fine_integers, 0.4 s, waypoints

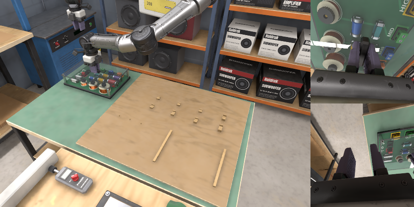R 310 -440 229, 0 0 -100, -21 98 0, 32. L 439 -191 84, 0 0 -100, -98 -21 0, 14. Base. Camera 1074 714 744, -60 -45 -66, -60 80 0
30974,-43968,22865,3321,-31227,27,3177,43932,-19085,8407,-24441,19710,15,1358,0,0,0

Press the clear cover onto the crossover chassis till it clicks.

31039,-43992,22828,3322,-31228,31,3177,43993,-19152,8707,-24442,19709,15,2858,-5,9,1
